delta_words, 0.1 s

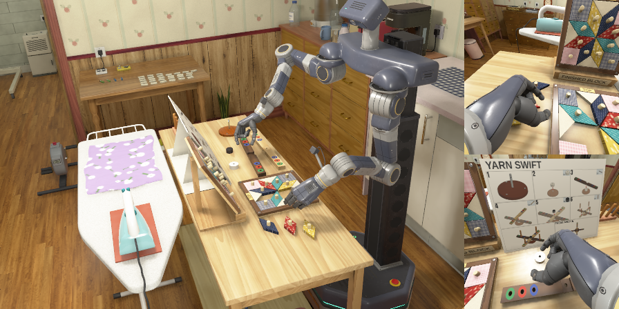R -5 888 1793, -13 82 -56, -97 0 22, 31, tips 15 15 124, 15 78 125, 6 43 74, -10 40 66, -22 39 59. L 149 936 1391, -42 77 47, 74 -1 67, 13, tips 15 -27 124, 15 -66 125, 7 -43 74, -10 -40 66, -22 -39 59. Base. Camera 1010, -3 47 88, 100 7 0

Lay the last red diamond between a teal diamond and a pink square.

R right 0 open 1t500500500m500500499r500500499l500500499 L right 12 down 2 near 46 tipnear 1 ccw 9 close 1t500500500i500500500m500500499r500500500l500500500
